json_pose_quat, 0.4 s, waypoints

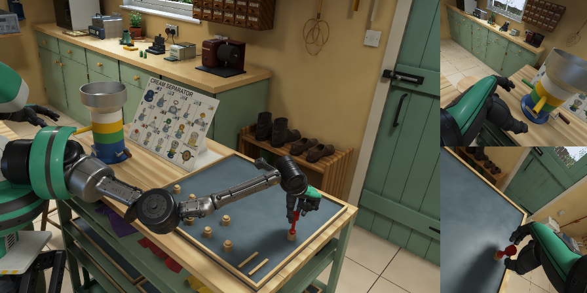R 51 -853 95, 0 -1 -100, 70 -71 0, 38, tips 15 20 124, 24 74 125, 6 73 125, -10 40 66, -21 39 59. L 494 -13 172, 7 -81 -58, -100 -10 1, 86, tips 15 4 124, 24 -97 125, 6 -97 126, -10 -41 66, -22 -39 60. Base. Camera -787 -567 738, 89 -6 -45, -4 -100 5
{"right": {"position": [0.051, -0.853, 0.095], "rotation": [0.002, 0.926, 0.378, -0.002], "gripper": 0.038, "thumb": [0.015, 0.020, 0.124], "index": [0.024, 0.074, 0.125], "middle": [0.006, 0.073, 0.125], "ring": [-0.010, 0.040, 0.066], "little": [-0.021, 0.039, 0.059]}, "left": {"position": [0.494, -0.013, 0.172], "rotation": [0.311, 0.658, -0.596, 0.339], "gripper": 0.086, "thumb": [0.015, 0.004, 0.124], "index": [0.024, -0.097, 0.125], "middle": [0.006, -0.097, 0.126], "ring": [-0.010, -0.041, 0.066], "little": [-0.022, -0.039, 0.060]}, "base": [0.000, 0.000, 0.000]}

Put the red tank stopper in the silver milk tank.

{"right": {"rotation": [0.004, 0.926, 0.378, 0.002], "gripper": 0.027, "thumb": [0.015, 0.026, 0.124], "index": [0.024, 0.068, 0.125], "middle": [0.006, 0.067, 0.125]}, "left": {"position": [0.493, -0.013, 0.172], "rotation": [0.315, 0.657, -0.594, 0.340], "thumb": [0.015, 0.005, 0.124], "index": [0.025, -0.098, 0.125], "middle": [0.007, -0.098, 0.125], "little": [-0.021, -0.039, 0.060]}, "base": [0.000, 0.000, -0.001]}
